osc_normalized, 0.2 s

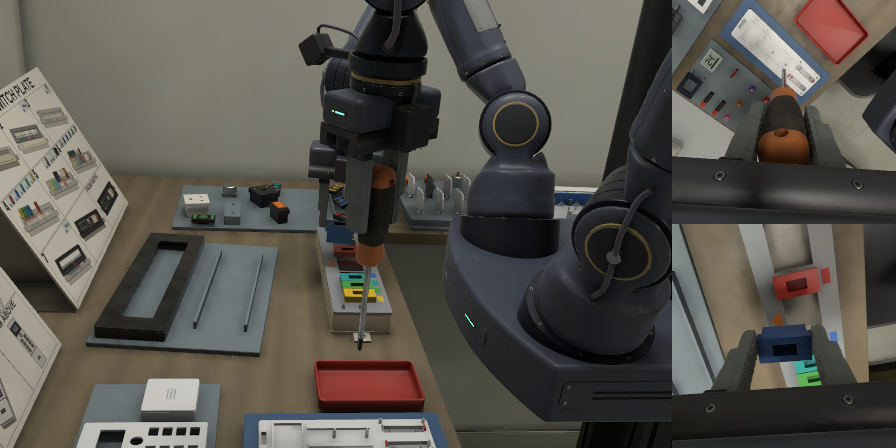R 339 -142 111, 1 0 -100, -99 14 -1, 45. L 364 252 281, 0 0 -100, -79 -61 1, 33. Base. Camera 481 869 529, -12 -91 -38, -99 10 7

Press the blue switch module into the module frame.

[-0.083, 0.170, -0.056, 0.001, 0.002, 0.170, 0.35, 0.000, 0.002, 0.000, 0.000, 0.000, 0.000, 1.00, 0.000, 0.000, 0.000]
